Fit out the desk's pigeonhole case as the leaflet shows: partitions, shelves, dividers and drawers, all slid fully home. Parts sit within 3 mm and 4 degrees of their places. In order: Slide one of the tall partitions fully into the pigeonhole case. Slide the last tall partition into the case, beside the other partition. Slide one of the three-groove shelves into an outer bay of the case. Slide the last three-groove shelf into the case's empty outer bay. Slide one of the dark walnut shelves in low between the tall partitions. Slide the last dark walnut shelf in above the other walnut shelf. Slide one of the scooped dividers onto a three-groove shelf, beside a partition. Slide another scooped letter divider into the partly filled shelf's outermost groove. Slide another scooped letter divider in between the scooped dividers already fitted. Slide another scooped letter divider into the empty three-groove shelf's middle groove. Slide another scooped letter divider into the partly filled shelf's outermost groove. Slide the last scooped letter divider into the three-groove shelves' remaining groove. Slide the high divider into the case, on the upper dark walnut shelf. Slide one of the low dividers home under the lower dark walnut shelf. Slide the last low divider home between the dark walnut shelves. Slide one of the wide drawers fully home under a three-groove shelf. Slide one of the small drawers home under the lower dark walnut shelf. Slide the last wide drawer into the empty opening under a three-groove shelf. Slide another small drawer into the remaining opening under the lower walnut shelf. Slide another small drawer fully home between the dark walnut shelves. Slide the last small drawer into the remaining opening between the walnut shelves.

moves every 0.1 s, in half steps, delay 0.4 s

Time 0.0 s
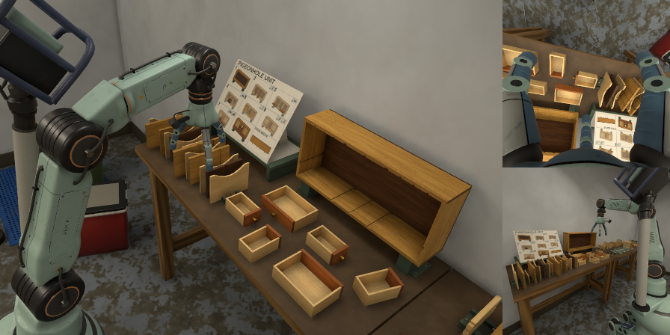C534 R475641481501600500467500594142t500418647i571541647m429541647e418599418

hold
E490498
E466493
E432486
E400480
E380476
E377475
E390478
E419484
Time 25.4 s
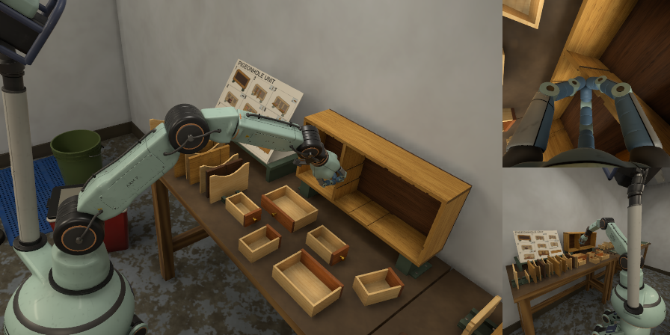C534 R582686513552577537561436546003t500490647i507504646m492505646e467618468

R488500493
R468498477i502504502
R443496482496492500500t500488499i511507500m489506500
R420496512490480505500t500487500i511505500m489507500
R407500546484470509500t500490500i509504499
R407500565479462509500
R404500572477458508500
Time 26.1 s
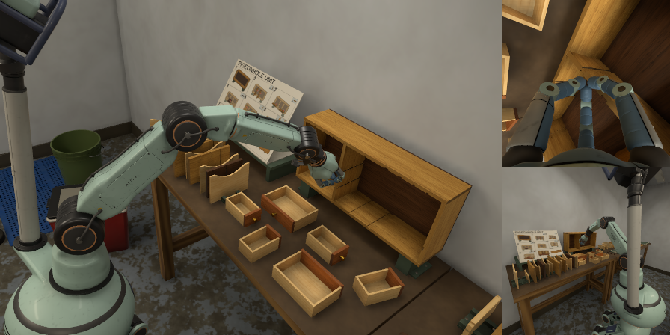C534 R579686511553576538561435546004t500490647i509506647m492505646e464615467

R406498573479460509500
R406500571480460507500
R406500573480460507500
R404500572480460507500
R404500572481460505500
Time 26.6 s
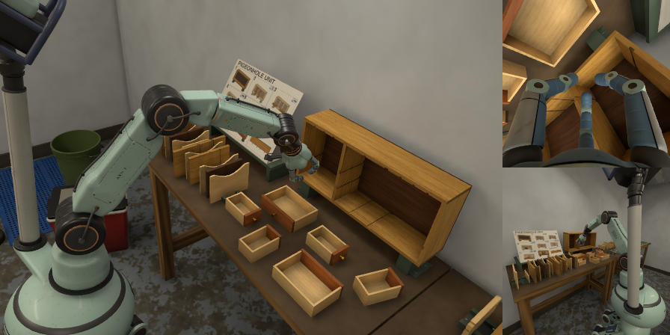C534 R554685523537585538547447571029t500478647i520511646m481511646e453606470

R404500570483460506500
R403500568483460506500
R401502567483460506500
R400502566483462504500
R400502565481462504500
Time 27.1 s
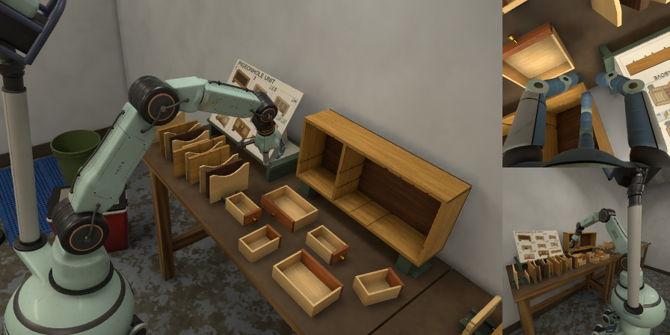C534 R527685543519593531519465592029t500478647i520512646m481511646e445604477

R400500565482462502500
R398504564484462502500
R399506562486462503500
R399508562486462503500
R402512559485466501500
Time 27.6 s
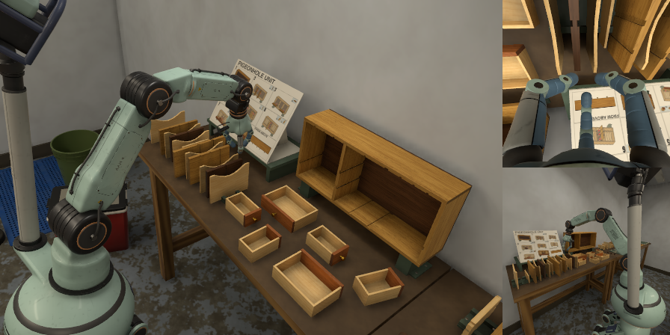C534 R499686561506598519484483597029t500478647i520512646m481511646e439606486

R417512550487470499500
R438510534493478502500
R462506520496486500500
R484502509
hold
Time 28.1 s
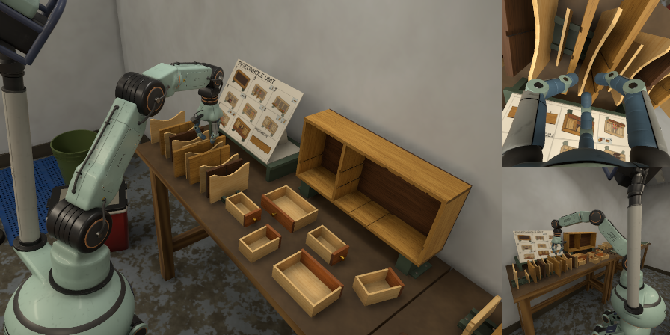C534 R471688578500600504451497587029t500478647i520512646m481511646e432611499

hold
hold
hold
hold
R500502500
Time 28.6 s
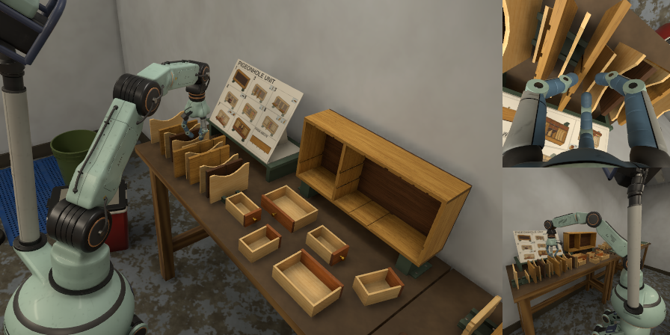C534 R462689584501600500441501581029t500478647i520512646m481511646e429614504

hold
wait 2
R503524499
R504546500502500501500
R506550502
R504542501
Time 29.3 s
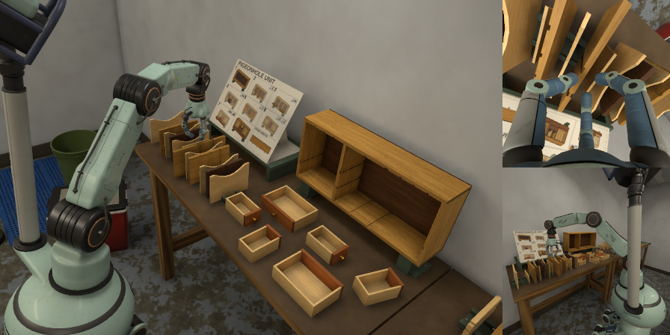C534 R462690584500600500441500581029t500478647i520512646m481511646e429614504

R500538500
R500532500
R500518500
hold
hold
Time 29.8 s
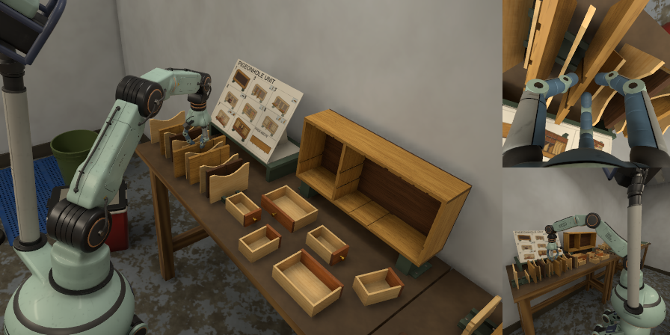C534 R463699584500600501441499581029t500478647i520512646m481511646e430616505

hold
Rt500505500i496498500m504497500
hold
Rt500505500i496498500m504497500
Rt500505500i496498500m504498500
Rt500501500i496498500m504498500
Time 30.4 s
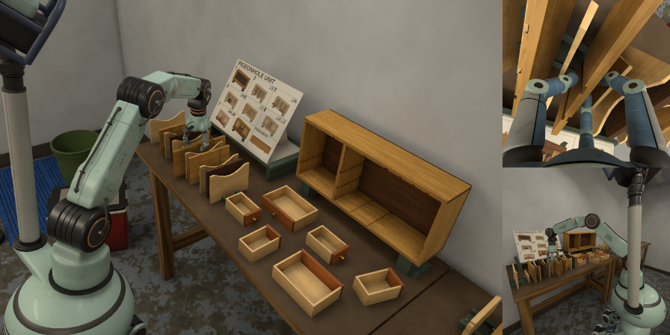C534 R462704584500600501441499581029t500478647i520512646m481511646e430617506

Ri496497500m505497499
Ri501500500m505496499
Rt500506498i496497498m505496498
Rt500516493i485491491m514491491
Rt500524487i475485482m523485482
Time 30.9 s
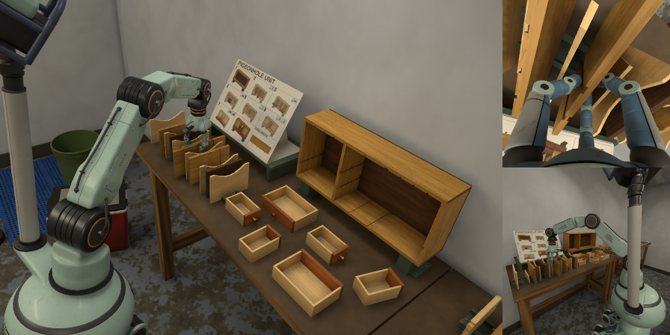C534 R462704584500600501441499581018t500483647i515509647m486509647e430617506

R500498500t500526484i476484480m524483479
R500488500t500526484i482484485m520483483
R500476500
R498460499t500525485i483483485m519482483
R496442499m518482483
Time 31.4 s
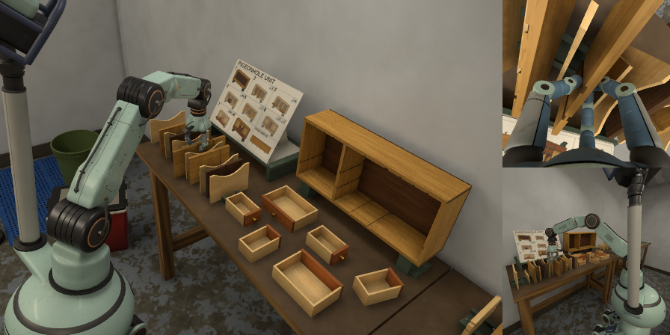C534 R462704584500600501441499581007t500485647i506507643m494507644e430617506

R493420495
R489400489i480485483m522484481
R489388485
R496392481502504505500
R528426466509516514500
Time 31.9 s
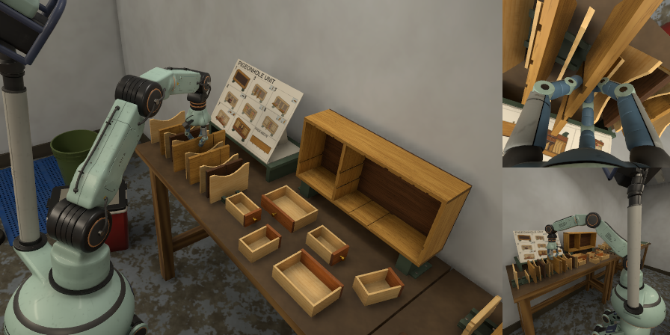C534 R462696584500600501441499581006t500485646i506507643m494507644e429615504

R562460451517528524500
R577482444519532529500i480484483
R578492442519534529500
R573498442520534527500
R572498440522534526500
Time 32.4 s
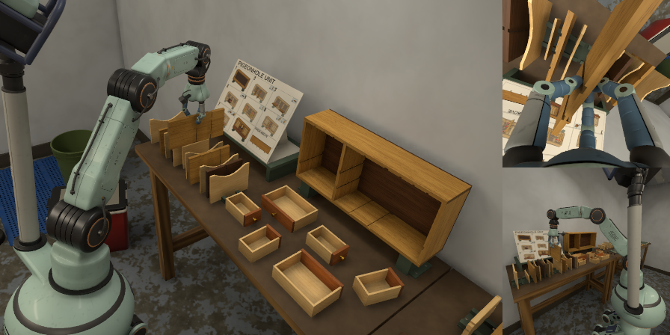C534 R462670578496600504446494584006t500485646i505507643m495507644e428608497

R573500438522534526500
R574502434520536525500
R572506435521534523500
R570508435523534524500
R568510434523534524500
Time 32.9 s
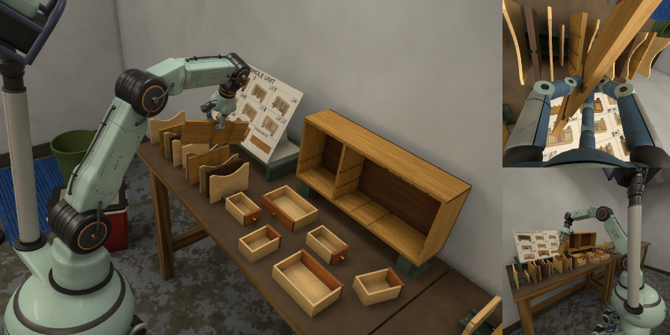C534 R482667563475592529480466592006t500485646i505507643m495507644e438603482

R569510432524536522500
R566510433524536520500
R564510434524536520500
R564510434524536520500
R564508434524536520500
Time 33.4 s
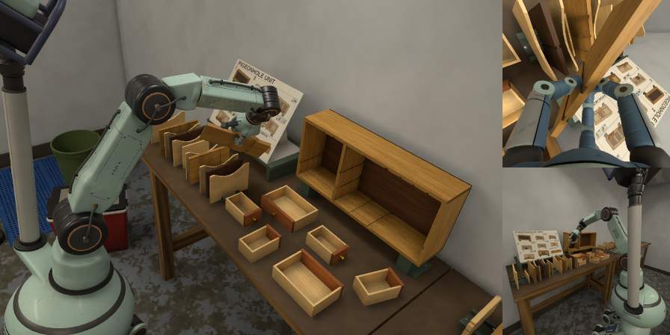C534 R502668546469576557520446582006t500485646i505507643m495507644e445602471

R562508434524536520500
R560510433525536518500
R557510434525536518500
R557510434525536518500
R555512433525536518500
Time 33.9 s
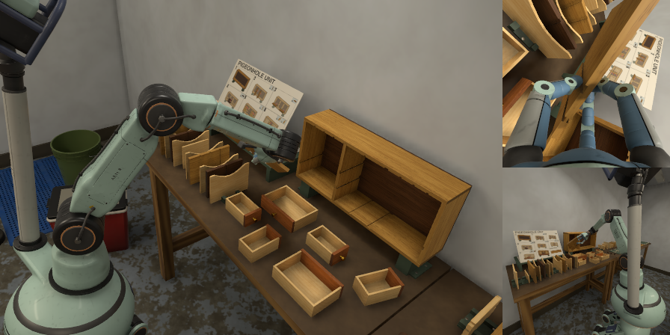C534 R520671528481554582555437555006t500485646i505507643m495507644e453604462

R554512433525536518500
R554514433528536517500
R554514433528536517500
R552514432526536516500
R552514432527536514500
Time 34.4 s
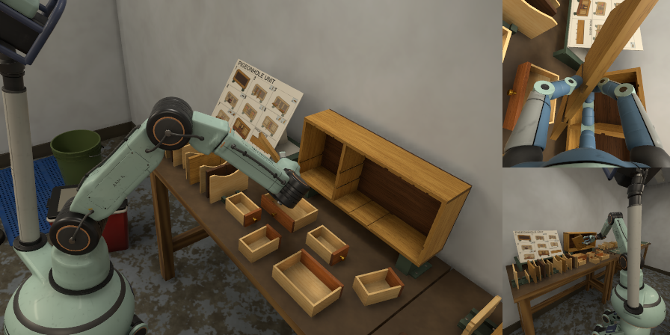C534 R537673509504531595579441516006t500485646i505507643m495507644e460608453

R554512433527536514500
R554514433527538514500
R554514433527538514500
R554512433527538514500
R551512434528538515500
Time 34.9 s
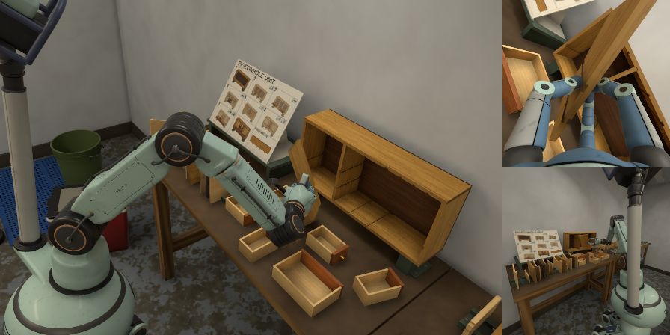C534 R553676490533509594586455474006t500485646i505507643m495507644e467613445

R550512436529536513500
R550512447525534512500
R552510460522528510500
R549506491513518505500
R541502516506508502500
